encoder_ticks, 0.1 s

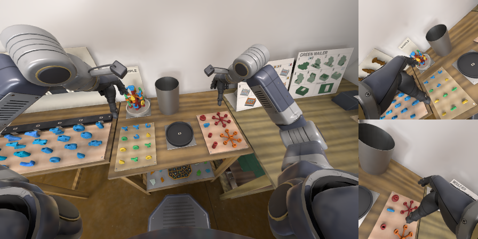R joints 42 72 -56 101 48 -98 38, 539 -201 226, 0 0 -100, 100 0 0, 96, tips 15 -12 123, 23 106 124, 6 106 125, -10 40 74, -21 38 76. L joints 57 96 -57 118 78 -98 58, 433 193 295, 0 0 -100, -100 0 0, 96, tips 15 12 123, 23 -106 124, 6 -106 125, -10 -40 66, -21 -39 60. Torso joints 640. Base. Head -3 52. Camera 109 -4 594, 62 -3 -79, -5 -100 0
2521,2862,1416,3197,2592,928,2480,96,15,-12,123,23,106,124,6,106,125,-10,40,74,-21,38,76,2691,3142,1399,3387,2938,932,2707,96,15,12,123,23,-106,124,6,-106,125,-10,-40,66,-21,-39,60,640,0,0,2048,2014,2636

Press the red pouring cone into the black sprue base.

2521,2862,1416,3197,2592,927,2480,96,15,-12,123,23,106,124,6,106,125,-10,40,70,-22,39,63,2691,3142,1399,3387,2938,932,2707,96,15,12,123,23,-106,124,6,-106,125,-10,-40,66,-21,-39,60,640,0,0,2048,2014,2635
